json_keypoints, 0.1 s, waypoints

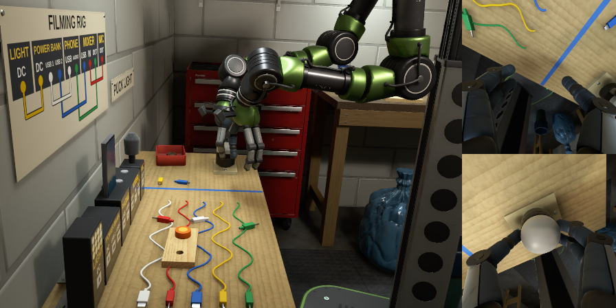R 486 128 863, 0 -15 -99, 5 -99 15, 48, tips 0 -33 145, 12 33 146, -12 32 146. L 377 317 908, 0 0 -100, 74 -67 0, 70, tips 0 44 145, 12 -43 147, -12 -43 147. Camera 90 1283 1232, 30 -91 -30, -94 -33 5
{"right": {"points": [486.1, 146.1, 981.4, 484.1, 161.4, 857.7, 487.6, 94.6, 867.9], "thumb": [0.0, -32.7, 144.6], "index": [11.5, 32.5, 146.3], "middle": [-11.5, 31.6, 146.4]}, "left": {"points": [377.5, 316.7, 1027.7, 410.3, 286.9, 907.5, 343.9, 347.4, 908.0], "thumb": [0.0, 44.0, 145.2], "index": [11.5, -43.2, 146.7], "middle": [-11.5, -42.6, 146.9]}}

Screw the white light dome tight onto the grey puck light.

{"right": {"points": [491.4, 144.8, 982.3, 493.8, 154.2, 859.7, 480.5, 103.4, 867.1], "thumb": [0.0, -5.0, 135.4], "index": [11.5, 10.2, 140.5], "middle": [-11.5, 10.0, 140.7]}, "left": {"points": [377.9, 316.0, 1028.4, 410.6, 286.2, 908.1, 344.4, 346.7, 908.6], "thumb": [0.0, 43.4, 145.4], "index": [11.5, -44.0, 146.9], "middle": [-11.5, -42.9, 147.0]}}
